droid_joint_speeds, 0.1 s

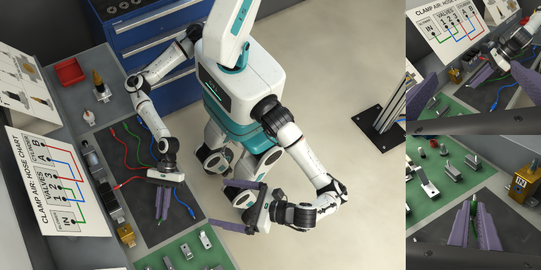R joints 72 3 -87 90 -148 52 64, 526 216 62, 55 60 -58, 65 -75 -16, 12. L joints -18 60 62 113 126 -83 140, 374 365 295, 58 -75 -32, -80 -60 -5, 128. Torso joints 360. Base. Camera 651 733 1463, -27 -44 -86, -83 56 -2

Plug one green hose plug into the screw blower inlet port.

[-0.20, -0.19, 0.15, -0.09, -0.50, 0.47, 0.67, 1.00, 0.00, 0.00, 0.00, 0.01, 0.00, 0.00, 0.01, 0.00, -0.001, 0.000, 0.000, 0.00]
